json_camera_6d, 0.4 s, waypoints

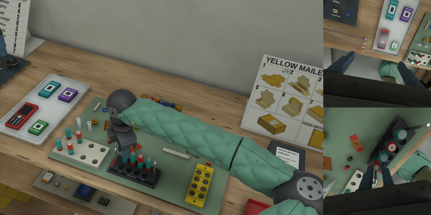R -125 142 1000, -7 72 69, 46 63 -62, 21. L -555 -191 981, -7 72 69, 94 27 -19, 110. Camera 1689, 7 -72 -69
{"right": {"position": [-0.125, 0.142, 1.000], "rotation": [0.885, -0.273, 0.377, 0.461, 0.633, -0.622], "gripper": 0.021}, "left": {"position": [-0.555, -0.191, 0.981], "rotation": [0.326, -0.634, 0.701, 0.943, 0.274, -0.191], "gripper": 0.110}}

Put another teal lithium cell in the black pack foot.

{"right": {"position": [-0.140, 0.102, 0.967], "rotation": [0.884, -0.273, 0.378, 0.461, 0.637, -0.618], "gripper": 0.032}, "left": {"position": [-0.556, -0.191, 0.981], "rotation": [0.326, -0.635, 0.701, 0.943, 0.274, -0.190], "gripper": 0.110}}
